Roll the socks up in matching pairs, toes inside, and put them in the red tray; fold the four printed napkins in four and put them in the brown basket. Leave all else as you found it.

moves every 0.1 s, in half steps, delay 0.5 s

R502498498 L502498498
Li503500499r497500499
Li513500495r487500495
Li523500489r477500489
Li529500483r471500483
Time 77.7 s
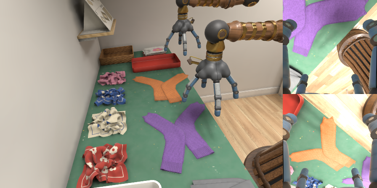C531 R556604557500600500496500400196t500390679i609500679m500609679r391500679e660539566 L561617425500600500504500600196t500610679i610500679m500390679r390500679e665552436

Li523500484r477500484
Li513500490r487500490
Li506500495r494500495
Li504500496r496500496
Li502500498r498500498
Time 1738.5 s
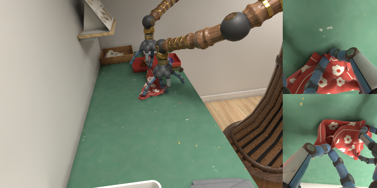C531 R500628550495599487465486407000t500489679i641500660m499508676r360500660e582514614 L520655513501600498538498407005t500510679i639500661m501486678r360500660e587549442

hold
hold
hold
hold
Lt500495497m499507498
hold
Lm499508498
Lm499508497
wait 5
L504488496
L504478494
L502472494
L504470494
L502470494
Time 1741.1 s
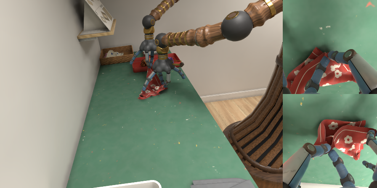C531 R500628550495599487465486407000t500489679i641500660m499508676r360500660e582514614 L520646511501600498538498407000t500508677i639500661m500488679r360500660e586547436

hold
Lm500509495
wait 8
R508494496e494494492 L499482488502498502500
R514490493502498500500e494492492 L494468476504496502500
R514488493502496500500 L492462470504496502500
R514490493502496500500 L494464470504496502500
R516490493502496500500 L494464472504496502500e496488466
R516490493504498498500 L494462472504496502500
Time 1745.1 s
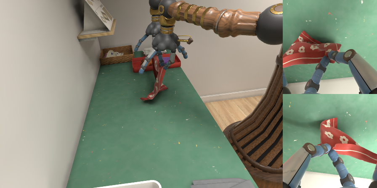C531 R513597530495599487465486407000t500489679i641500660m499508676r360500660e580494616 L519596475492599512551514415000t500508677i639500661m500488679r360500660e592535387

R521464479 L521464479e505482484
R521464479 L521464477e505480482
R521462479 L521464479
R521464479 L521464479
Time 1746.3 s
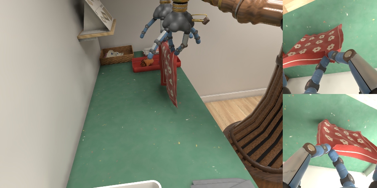C531 R525573517495599487465486407000t500489679i641500660m499508676r360500660e580478614 L531573460492599512551514415000t500508677i639500661m500488679r360500660e598528371

hold
hold
hold
R502498502
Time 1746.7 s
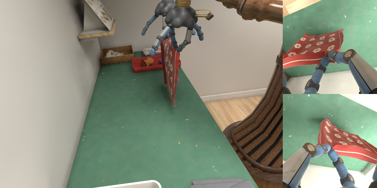C531 R527571515495599487465486407000t500489679i641500660m499508676r360500660e580477613 L533570459493599512551514415000t500508677i639500661m500488679r360500660e599527370

L502498500500498500500
hold
hold
hold
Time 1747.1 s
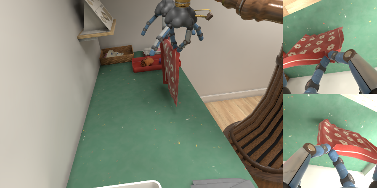C531 R527571515495599487465486407000t500489679i641500660m499508676r360500660e580477614 L533570459493599512551514415000t500508677i639500661m500488679r360500660e599527370

hold
hold
hold
hold
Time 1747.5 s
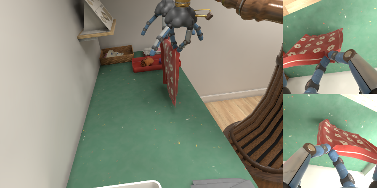C531 R527571515495599487465486407000t500489679i641500660m499508676r360500660e580477614 L532570459493599512552514415000t500508677i639500661m500488679r360500660e599527370

hold
hold
hold
R522500503 L522500501
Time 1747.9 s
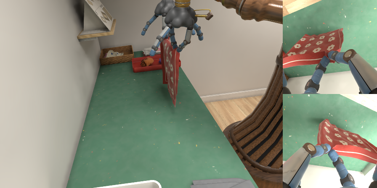C531 R527571515495599487465486407000t500489679i641500660m499508676r360500660e580477614 L532570459493599512552514415000t500508677i639500661m500488679r360500660e599527370

R542500505 L540500501e511504489
R551500507 L548500503
R550498505e509494513 L548500505
R546500505e509496513 L548502505
R544502505e509498511 L546502503e509490483
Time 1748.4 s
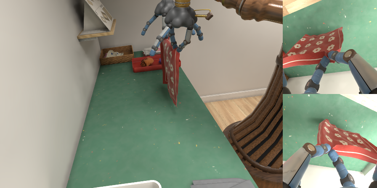C531 R528571516495599487465486407000t500489679i641500660m499508676r360500660e580477614 L534571459493599512552514415000t500508677i639500661m500488679r360500660e600528370

R546502505e509500511 L546502503e507472478
R546500505e509498511 L546500503e509480481
R548500505e509498513 L548500503
R548500505e509500513 L548500503
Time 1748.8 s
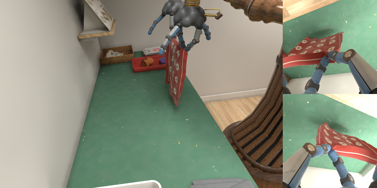C531 R539571517494599487465486407000t500489679i641500660m499508676r360500660e583475619 L544571460492599512551514415000t500508677i639500661m500488679r360500660e603530367

R547500507e509502513 L546500503
R545502507e506500508 L544502503
R540504505e504500506 L540504503
R536504504e504502508 L536504502
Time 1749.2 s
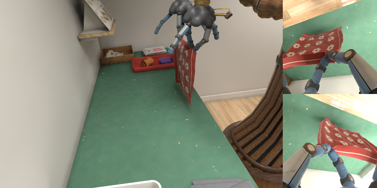C531 R548572518495599487465486407000t500489679i641500660m499508676r360500660e586473622 L554571460492599512552514415000t500508677i639500661m500488679r360500660e606526362

R534504502e502504504 L534504502
R532506502e502504504 L534506504
R534506504e504502508 L532506504
R534504504 L532504502
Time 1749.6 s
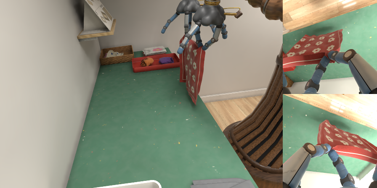C531 R558572519495599487465486407000t500489679i641500660m499508676r360500660e588473625 L563572461492599512552514415000t500508677i639500661m500488679r360500660e609529360

R534504502 L532504502e503484490
R534506502 L534506504e499464484
R532506504 L534506504e499472488
R534506504 L534504502e506496494
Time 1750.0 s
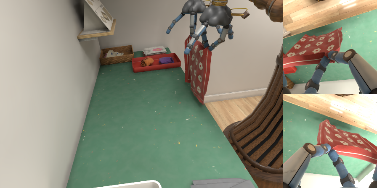C531 R565574520495599487465486407000t500489679i641500660m499508676r360500660e589473626 L571574462492599512552514415000t500508677i639500661m500488679r360500660e611531359

R534504504 L534504502
R532504502 L532506502
R520512503 L522512503
R510518501 L510518501
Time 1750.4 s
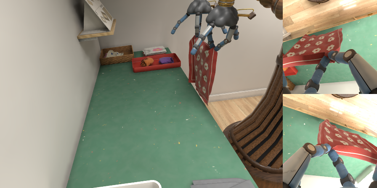C531 R572575520495599487465486407000t500489679i641500660m499508676r360500660e590473627 L577575462492599512552514415000t500508677i639500661m500488679r360500660e612526356

R504520500 L504520500
R504520500 L502520500
R506520500 L504518500
R506518502 L506518500
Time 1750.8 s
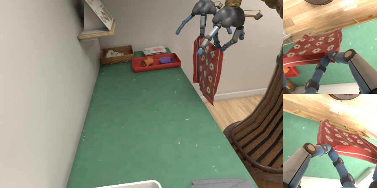C531 R578577521495599487465486407000t500489679i641500660m499508676r360500660e591474628 L584577463492599512551514415000t500508677i639500661m500488679r360500660e613528356

R506518502 L506518500
R506518500 L506518500
R504510500 L504512500
hold
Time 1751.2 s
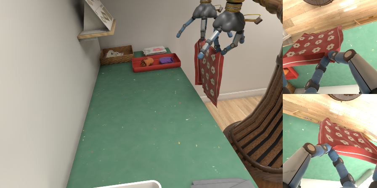C531 R578582521495599487465486407000t500489679i641500660m499508676r360500660e590478628 L584582463493599512552514415000t500508677i639500661m500488679r360500660e615531356

hold
hold
hold
R500500500 L500498500
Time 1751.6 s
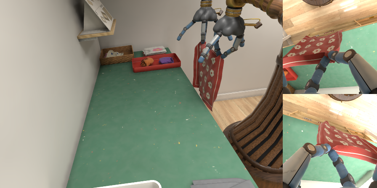C531 R579585521495599487465486407000t500489679i641500660m499508676r360500660e590481628 L584586463493599512552514415000t500508677i639500661m500488679r360500660e617533356

R490500499e496496494 L492500499
R482500497e493496490 L482500497
R476502498e494500492 L476500498
R474502498 L474502498
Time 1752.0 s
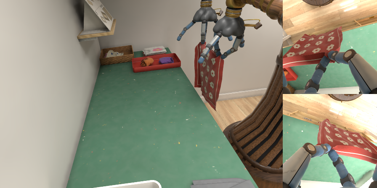C531 R579585521495599487465486407000t500489679i641500660m499508676r360500660e590481628 L584585463493599512552514415000t500508677i639500661m500488679r360500660e617533356

R476502498 L476502498
R478500497 L478502497
R478500497 L478500497
R476500498 L476500498
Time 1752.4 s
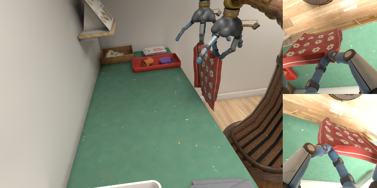C531 R575586520495599487465486407000t500489679i641500660m499508676r360500660e589480627 L581586463493599512552514415000t500508677i639500661m500488679r360500660e616532356

R476502498 L476502498
R476502498 L476502498
R478502497e494498492 L476500498
R476502498 L476500496e490492503
